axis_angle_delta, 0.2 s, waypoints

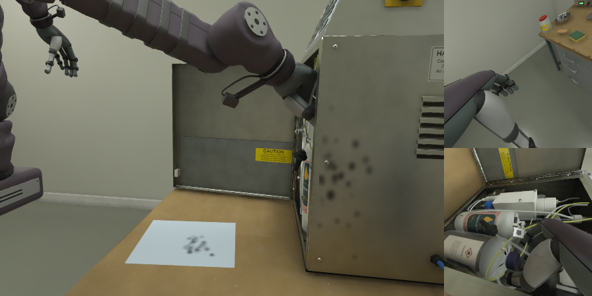R 86 -892 234, -14 -70 -70, 98 -20 1, 21, tips 15 16 139, 14 70 140, 7 35 79, -9 32 69, -23 33 61. L 482 -80 369, 0 0 -100, -100 0 0, 114, tips 15 24 137, 21 -109 141, 4 -109 141, -13 -110 136, -28 -111 118. Camera -512 -779 309, 97 15 -17, 16 -99 2

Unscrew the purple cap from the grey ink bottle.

right position: -0.1 0.0 0.0; rotation: -0.19 0.09 -0.98 3.1; gripper: 2.8; thumb: 0.0 -0.4 0.0; index: 0.1 0.3 0.0; middle: 0.0 0.1 0.1; ring: 0.0 0.0 0.1; little: 0.0 -0.1 0.2
left position: 0.0 0.0 0.0; rotation: -0.98 -0.21 -0.01 0.1
